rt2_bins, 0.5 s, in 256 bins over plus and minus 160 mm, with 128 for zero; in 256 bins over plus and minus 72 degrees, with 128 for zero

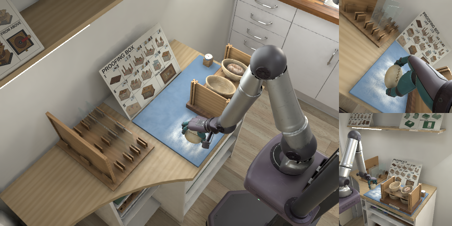R 430 91 99, 7 -5 -100, 99 16 6, 77, tips 15 4 125, 24 96 126, 6 95 126, -10 41 57, -22 41 52. Base. Camera 37 675 1283, 39 -42 -82, -74 -67 -1

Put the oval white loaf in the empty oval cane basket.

0 156 80 190 125 114 127 96 128 129 127 128 128 128 128 128 128 127 130 127 128 129 127 128 128 128
